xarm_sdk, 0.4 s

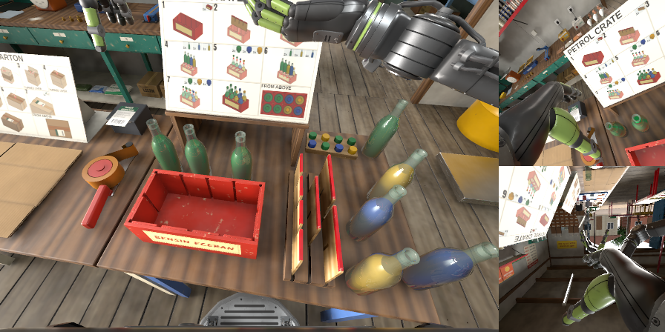R 528 -53 530, 69 43 58, -14 87 -47, 96, tips 15 -12 123, 21 106 124, 4 106 125, -13 107 122, -28 104 102. L 522 240 455, 0 0 -100, -100 0 0, 96, tips 15 12 123, 21 -106 124, 4 -106 125, -13 -107 122, -28 -104 102. Base. Head 0 52. Camera 99 0 601, 62 0 -79, 0 -100 0
right.set_servo_cartesian([527.6, -53.0, 530.3, -38.8, 41.3, -18.7])
right.set_gripper_position(850)
right.move_thumb(15.0, -12.1, 123.1)
right.move_index(21.1, 105.7, 124.2)
right.move_middle(4.0, 106.3, 125.3)
right.move_ring(-12.5, 106.7, 121.6)
right.move_little(-28.1, 104.4, 102.2)
left.set_servo_cartesian([522.4, 240.2, 455.4, 179.9, 0.0, -90.0])
left.set_gripper_position(850)
left.move_thumb(15.1, 12.0, 123.1)
left.move_index(21.1, -105.6, 124.2)
left.move_middle(4.0, -106.2, 125.3)
left.move_ring(-12.5, -106.9, 121.5)
left.move_little(-28.1, -104.4, 102.2)
base.move(0.0, 0.0, 0.0)
head.move(0.1, 51.6)

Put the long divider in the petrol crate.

right.set_servo_cartesian([553.1, -88.9, 487.0, -212.6, 85.6, 155.1])
right.move_thumb(14.9, -12.0, 123.1)
right.move_ring(-12.6, 106.7, 121.6)
right.move_little(-28.2, 104.3, 102.2)
left.set_servo_cartesian([522.1, 240.4, 455.4, 179.9, 0.0, -90.0])
head.move(0.0, 51.5)
